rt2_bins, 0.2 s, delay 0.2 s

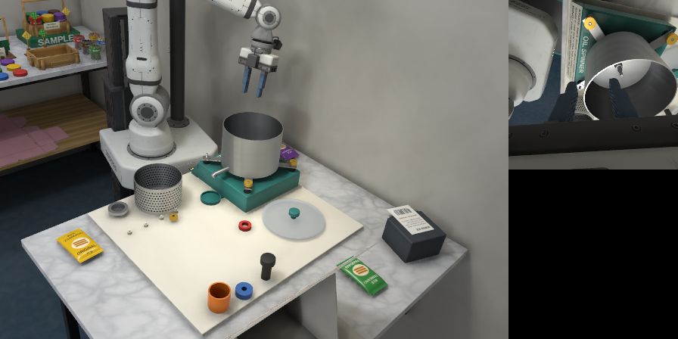R 257 257 279, 10 -20 -97, 88 47 -1, 40. Base. Camera 1400 -464 872, -70 46 -55, 50 86 9

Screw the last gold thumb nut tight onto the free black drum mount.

0 146 94 124 139 137 163 161 128 128 128
